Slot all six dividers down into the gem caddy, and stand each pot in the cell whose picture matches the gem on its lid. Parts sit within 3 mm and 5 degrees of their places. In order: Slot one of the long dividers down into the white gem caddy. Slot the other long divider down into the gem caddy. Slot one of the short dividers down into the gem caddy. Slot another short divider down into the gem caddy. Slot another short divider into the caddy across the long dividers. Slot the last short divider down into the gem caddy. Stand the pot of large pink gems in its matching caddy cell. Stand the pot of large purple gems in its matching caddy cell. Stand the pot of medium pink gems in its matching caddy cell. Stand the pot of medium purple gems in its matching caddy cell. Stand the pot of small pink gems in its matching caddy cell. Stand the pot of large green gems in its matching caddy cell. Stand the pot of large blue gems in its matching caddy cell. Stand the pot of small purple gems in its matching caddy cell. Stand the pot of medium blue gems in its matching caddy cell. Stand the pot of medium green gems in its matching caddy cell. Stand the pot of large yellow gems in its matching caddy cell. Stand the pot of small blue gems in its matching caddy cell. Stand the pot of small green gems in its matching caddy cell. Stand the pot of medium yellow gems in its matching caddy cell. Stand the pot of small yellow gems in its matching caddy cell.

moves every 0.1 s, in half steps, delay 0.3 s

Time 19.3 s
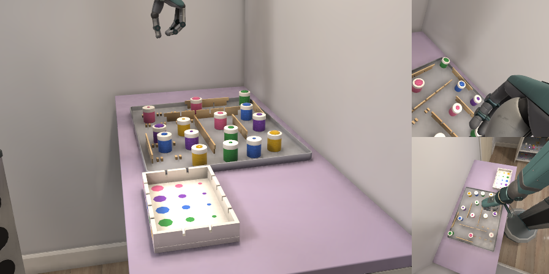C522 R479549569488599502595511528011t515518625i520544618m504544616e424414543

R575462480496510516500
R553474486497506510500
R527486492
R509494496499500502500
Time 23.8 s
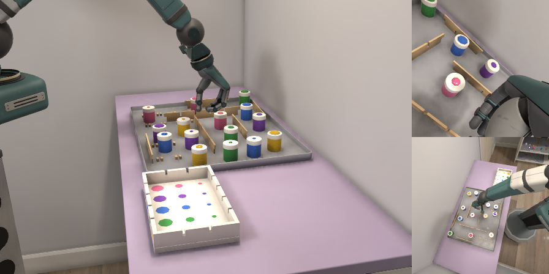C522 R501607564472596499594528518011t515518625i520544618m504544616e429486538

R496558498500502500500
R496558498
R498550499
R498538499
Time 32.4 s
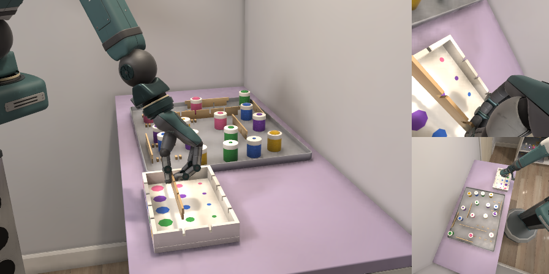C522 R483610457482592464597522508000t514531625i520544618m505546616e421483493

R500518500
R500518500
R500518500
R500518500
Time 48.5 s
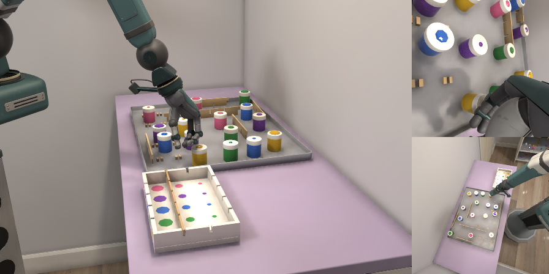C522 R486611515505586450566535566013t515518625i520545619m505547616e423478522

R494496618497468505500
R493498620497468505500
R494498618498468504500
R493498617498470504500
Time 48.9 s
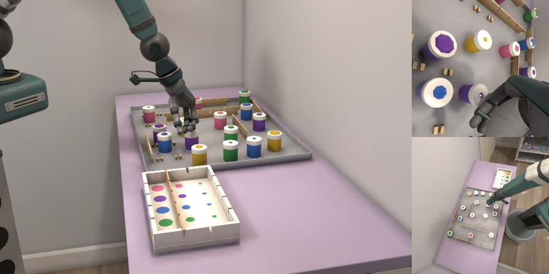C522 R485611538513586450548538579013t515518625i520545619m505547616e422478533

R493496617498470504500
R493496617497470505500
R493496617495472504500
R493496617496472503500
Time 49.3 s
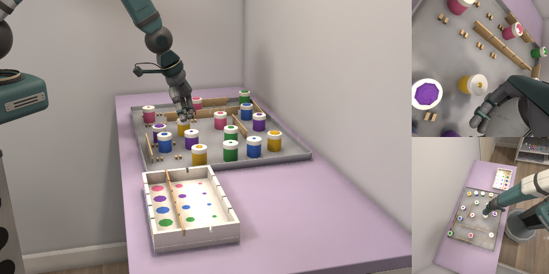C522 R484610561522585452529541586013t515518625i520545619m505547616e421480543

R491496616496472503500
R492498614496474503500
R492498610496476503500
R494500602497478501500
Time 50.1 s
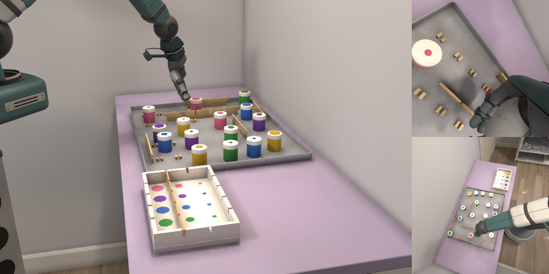C522 R482609605535584458494547588013t515518625i520545619m505547616e420490563

R497500501500500500500
hold
R500500500
R500504500
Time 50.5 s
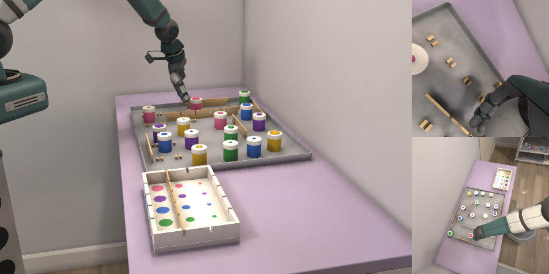C522 R482612609536584459492547588013t515518625i520545619m505547616e421492565

R500522500
R501540498
R501546498
R501542498
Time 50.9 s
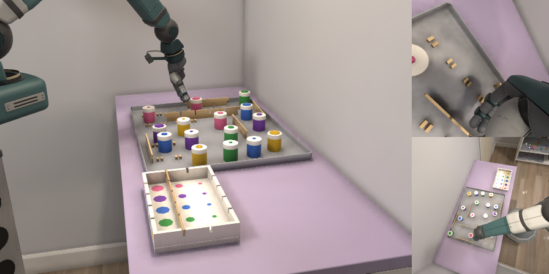C522 R482613609536584459492547588013t515518625i520545619m505547616e421493565

R498534499
R498528499
R500516500
R501506498
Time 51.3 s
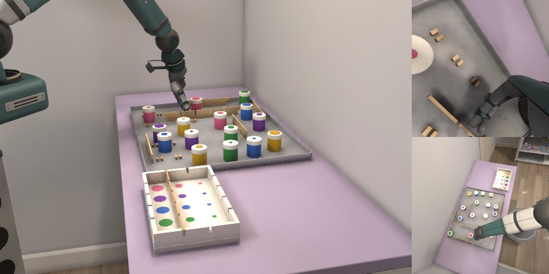C522 R482622608535584458492547588013t515518625i520545619m505547616e424498567

R500500500
hold
Rt499504500
Rt497502501
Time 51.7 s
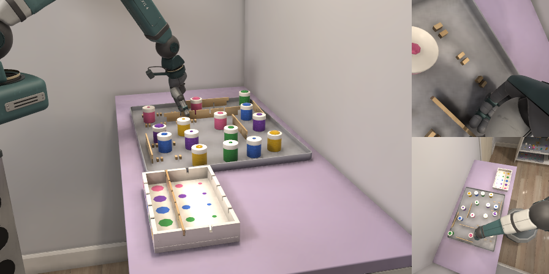C522 R482625608536584459492547588013t515518625i520545619m505547616e425500568

hold
Rt499503501
Rt500505500
Rt501507500
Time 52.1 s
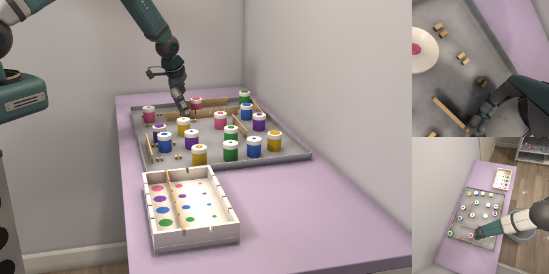C522 R482625608536584459492547588011t512520626i520545619m505547616e425500568

Rt501507499
Rt501507499
Rt501506499
Rt501505500
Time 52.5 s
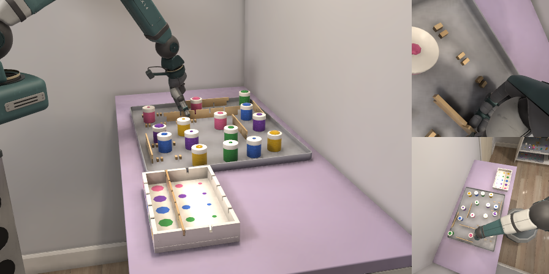C522 R482625608536584459492547588005t513526626i520545619m505547616e425500568

hold
hold
Rt501506499
R500496500t501508498
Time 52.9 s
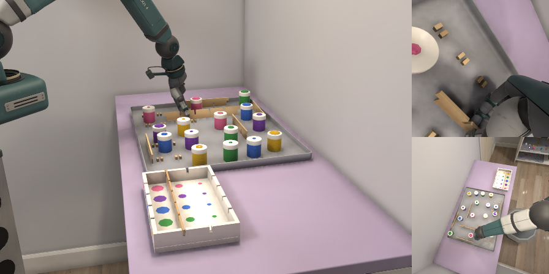C522 R482625608536584459492547588001t514530625i520545619m505547616e425500568

R500478500t501509498m500499500
R501456498t501509498
R500434491500502500500
R500422479500506500500t501507498
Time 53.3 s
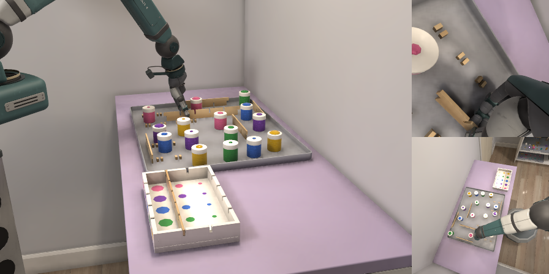C522 R482623608536584459492547588000t514532625i520546619m505547617e424499567

R500424459503512499500t501508498
R501434436504518500500
R503458412504526500500
R502482396504532500500t501509498
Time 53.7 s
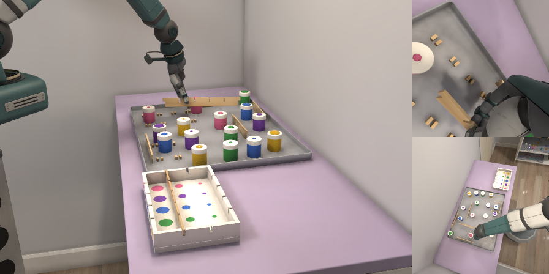C522 R482609604534584458496546589000t514533625i520547619m506548617e419489562

R505498387505534498500
R506502385505536498500
R506504385505536498500
R509504384505538498500
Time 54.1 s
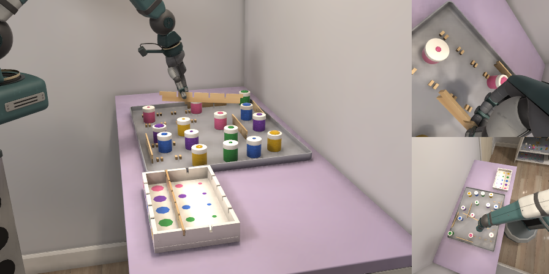C522 R482603585526586455514542589000t514533625i520547619m506548618e417480551

R509504384505538498500
R511504385505538498500
R513504386505538498500
R514502387506540497500
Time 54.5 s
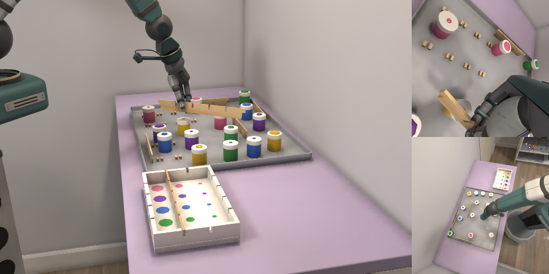C522 R482604562515588454538538584000t514533625i520547620m506548618e417477541

R514502387506540497500
R512504388505538496500
R513504386505538496500
R515504385505538496500
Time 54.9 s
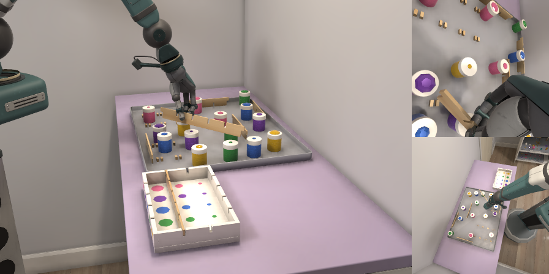C522 R484605540503589455561533572000t514533625i520547620m506548618e418475531

R515502385505538496500
R516502383505538496500
R516502383505538496500
R516502381505538496500
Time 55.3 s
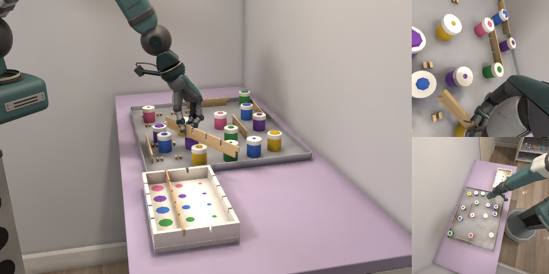C522 R487606518494591459579529554000t514533625i520547620m506548618e420476521

R516502381504538493500
R516502381504536493500
R514502384503534495500
R512502390503530495500
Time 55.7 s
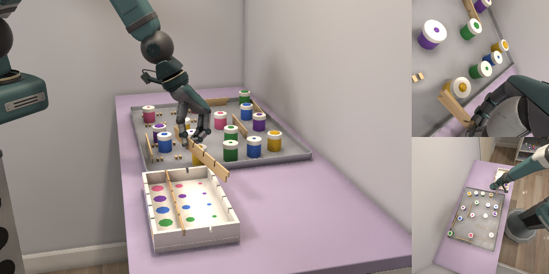C522 R490607496487593466592525531000t514533625i520547620m506548618e421478511

R510502412503524495500
R506502439502516496500
R502500467501508498500
hold
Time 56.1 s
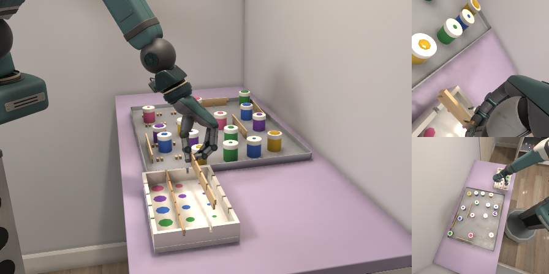C522 R493607475483594471597521511000t514533625i520547620m506548618e423481502

R500500496498500499500
hold
hold
R496510503498498499500
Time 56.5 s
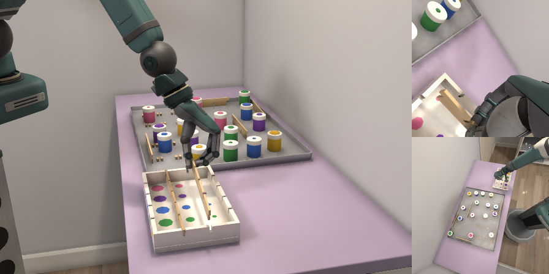C522 R493607471483595472598520508000t514533625i520547620m506548618e423482500

R495518504496496498500
R497522505
R498520504
R499518502
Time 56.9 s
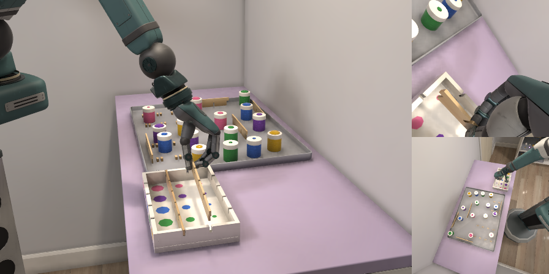C522 R493609471484594471598519509000t514533625i520547620m506548618e424483500

R500518500
R500518500
R500518500
R500518500
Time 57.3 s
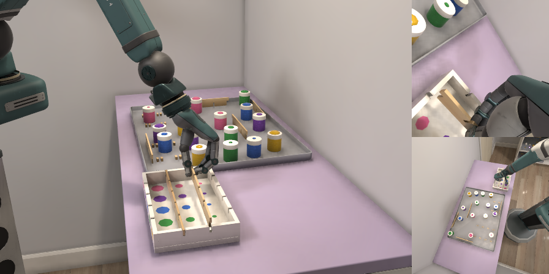C522 R492613472484594471598519509000t514533625i520547620m506548618e426485499

R500518500
R500518500
R500516500
R500516500
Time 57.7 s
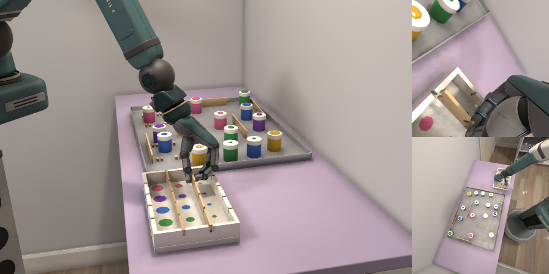C522 R492617472484594471598519509000t514533625i520547620m506548618e428487498

R500516500
R500512500
hold
hold
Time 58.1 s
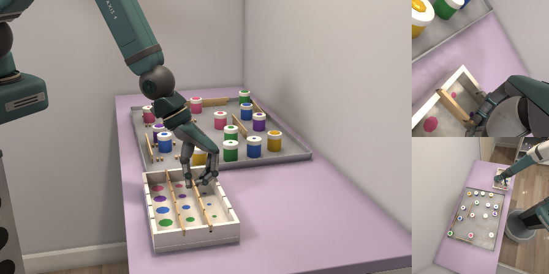C522 R492620472484594471598519509000t515534625i520547620m506548618e430489498

hold
R500500500t502497500i500499500m500499500
Rt505497500i500499500m500499500
Rt506498500m500500499
Rt505498500m500500499
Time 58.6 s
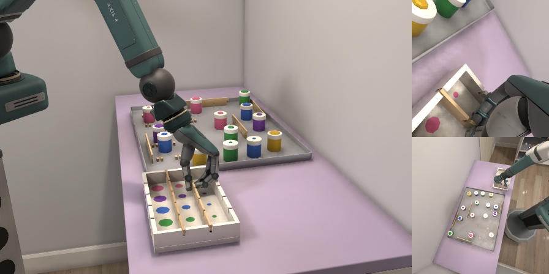C522 R492621472484594471598519509000t515533625i520547620m506548618e430490498

Rt500497500i500500499m500501500
Rt497496500m500500501
Rt496496500
Rt497495500m500499500
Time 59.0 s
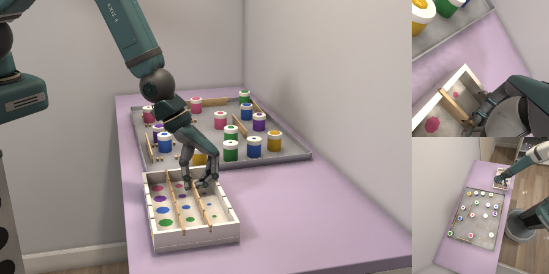C522 R492621472484594471598519509003t520530625i520547620m506548617e430490497

Rt498495500i500499500
Rt498495500
Rt498495500
Rt499495500
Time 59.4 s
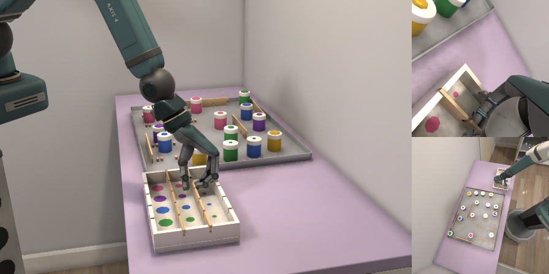C522 R492621472484594471598519509009t517525625i520548620m506549618e430490497

Rt499494499
R504494502500500500500
R505484503
R502466508
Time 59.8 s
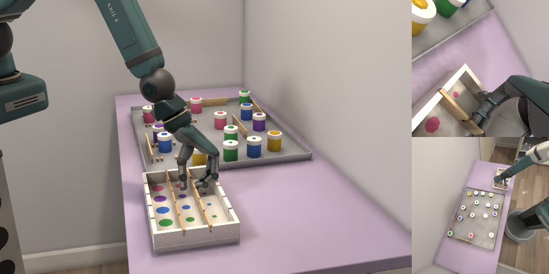C522 R492621472484594471598519509014t515519625i520548620m506548618e430490497

R492452518503498504500t500502500
R476462548505496507500t501503500
R460482576508496514500t501504500
R454494591509494516500
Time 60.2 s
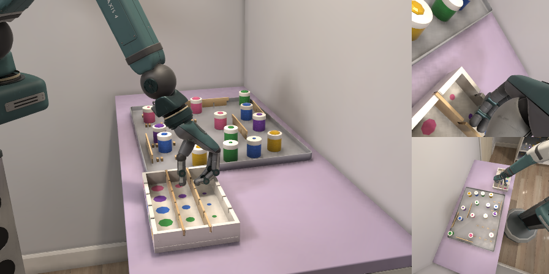C522 R493616473484594471598519510017t514515624i520547620m506548618e427486500

R452496595511492517500
R451496597508492518500
R453498597508490518500
R452498599507490520500
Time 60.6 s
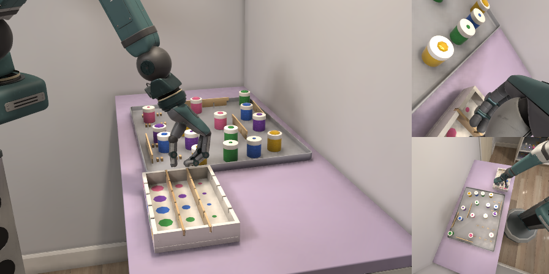C522 R485612488477594475595527515014t515519625i520547620m506548618e423480507

R452498599506488519500
R454496596506488519500
R458496589504488518500
R468498571501490514500
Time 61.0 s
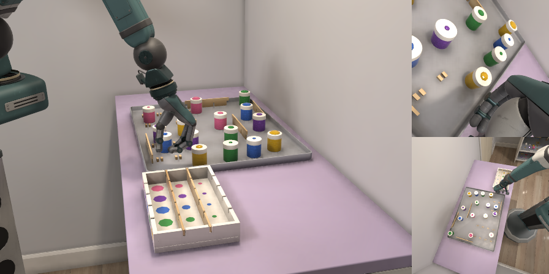C522 R474612507467592478590538523013t515519625i520547620m506548618e421477515

R476500551501492510500
R488500530
hold
hold
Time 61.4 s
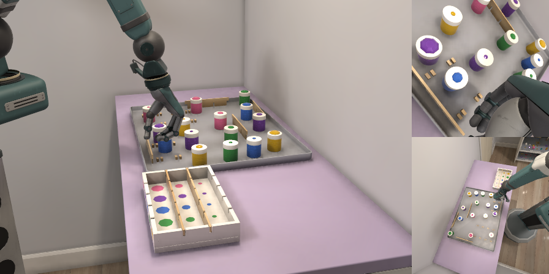C522 R466611523459588477583547531013t515519624i520547620m506548618e419475522

hold
Rt500498500i500498500m499493494
hold
hold
hold
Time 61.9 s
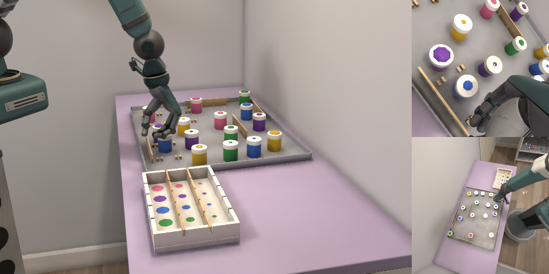C522 R465611525458588477582548532013t515519624i520547620m506548618e419475523

hold
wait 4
R500522500t500499500
R500542500
R500550500
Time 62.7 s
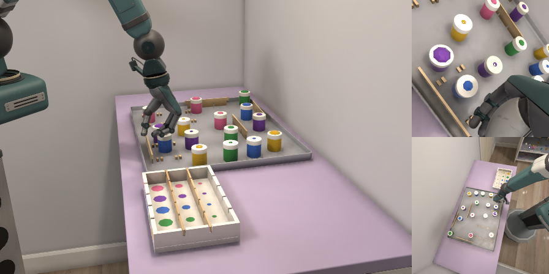C522 R465611525458588477582548532011t515518625i520545619m505541612e419475523

R500544500
R496536500
R496528500
hold
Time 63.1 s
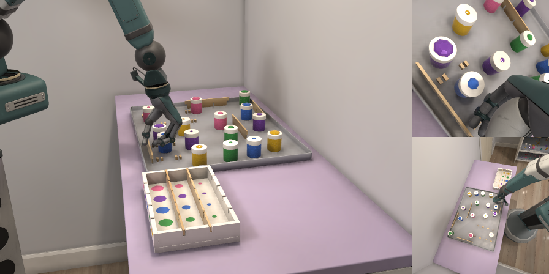C522 R465620525458588477582548532011t515517624i520545619m505541612e426481523

R498506499
R500500500
hold
hold
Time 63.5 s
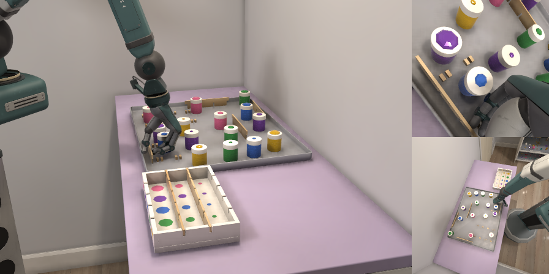C522 R464623525458588477582548532011t515517624i520545619m505541612e428483523

hold
hold
Rt497502501
hold
hold
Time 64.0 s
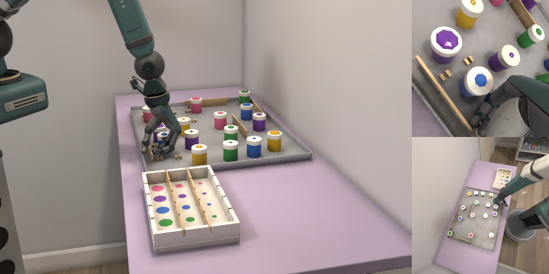C522 R464623525458588477582548532011t515517625i520545619m505541612e428483523

Rt499504500
Rt500505500
Rt500505500
Rt500505500
Rt501505500
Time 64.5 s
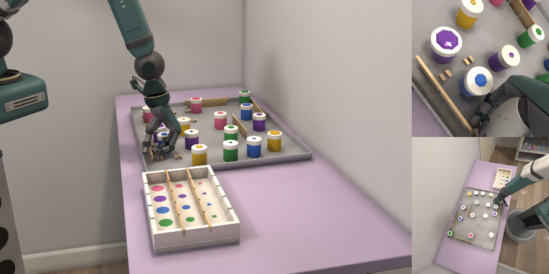C522 R464623525458588477582548532007t512521625i520545619m505541612e428483523

Rt501505500
Rt501505500
Rt501506500
Rt501507499i500501500
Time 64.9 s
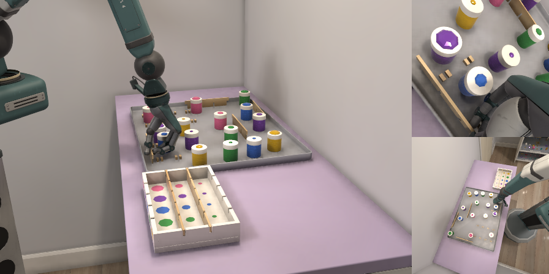C522 R464623525458588477582548532002t513526625i520545620m505541612e428483523

Rt501509498
Rt501509498m500499499
Rt501509498m500498498
Rt501509498m500499499
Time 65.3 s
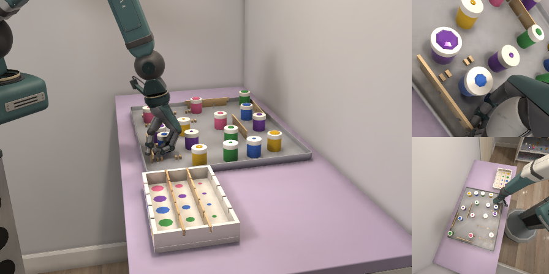C522 R464623525458588477582548532000t513529626i520546620m505542612e428483523

hold
R500498500
R500480500
R500456500
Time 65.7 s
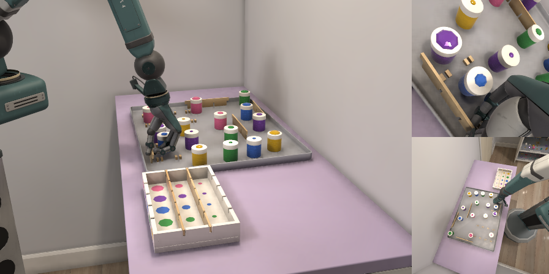C522 R464623525458588477582548532000t514530625i520546620m505543612e428483523

R500432500
R502420496
R519422483500506500500
R539432462501514498500
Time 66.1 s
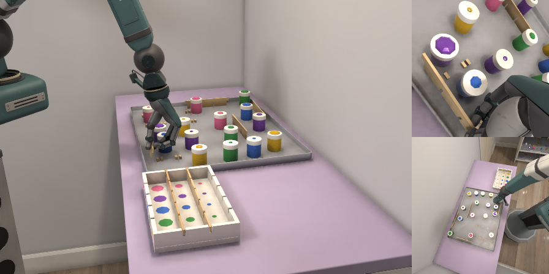C522 R464615525458588477582548532000t514530625i520547620m505543612e422478523

R561460440502522496500
R575490425501526494500
R585508417501528494500
R586510415501526494500
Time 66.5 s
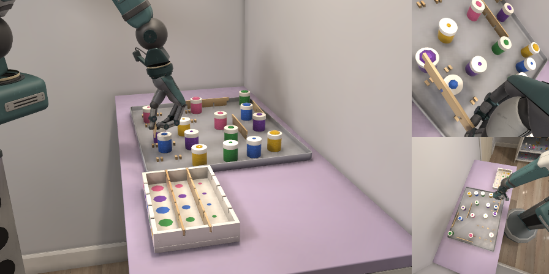C522 R471602519458589481585546525000t514530625i520547620m505543612e415473520

R584510414499526493500
R584512414500524491500
R584512414500522491500
R583512416500520491500
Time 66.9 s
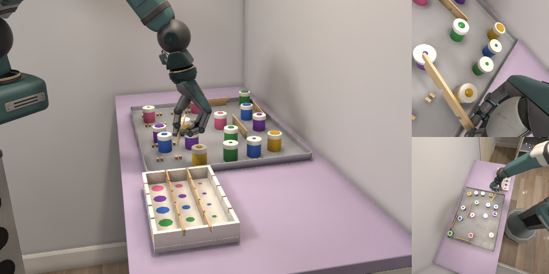C522 R489604503458590489590543508000t514530625i520547620m505543612e424480512

R583510416500520491500
R583512416500518491500
R578522420499516490500
R571532429500514491500
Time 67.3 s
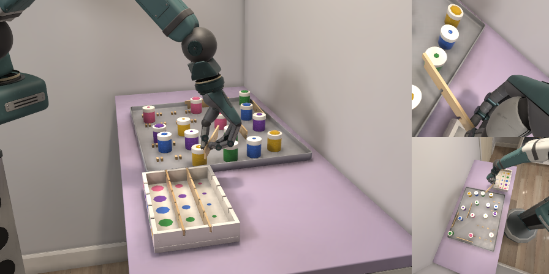C522 R506606486462592496592538494000t514530625i520547620m505543612e433491504

R548540451498510495500
R525544475500506496500
R507532492499502497500
hold
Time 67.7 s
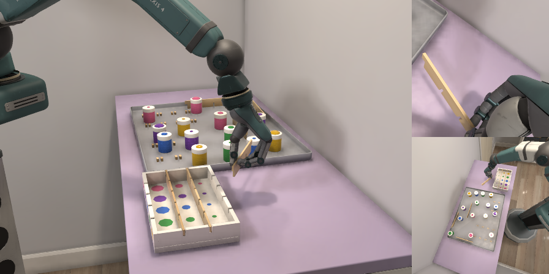C522 R520611472465594500593534485000t514530625i520547620m505543612e440504497

hold
hold
R502508501501496503500
R501516503501492507500
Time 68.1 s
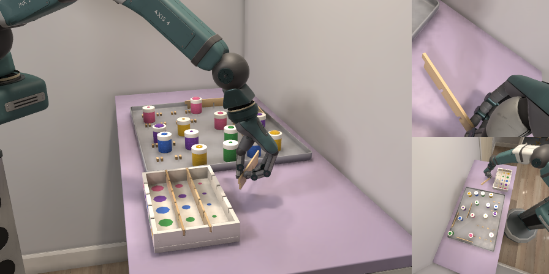C522 R521615471466594500593533484000t514530625i520547620m505543612e442507496

R501526503500492509500
R500532500501492507500
R500532500
R500526500
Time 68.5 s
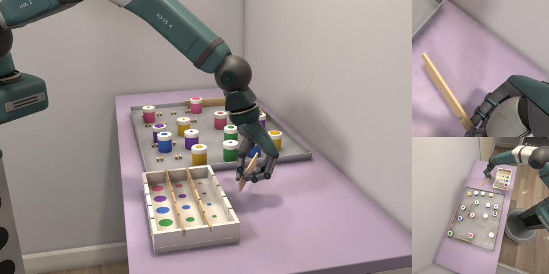C522 R521618471463593498592537488000t514530625i520547620m505543612e443511496

R499518502
R500512500500500500500
hold
R500504500
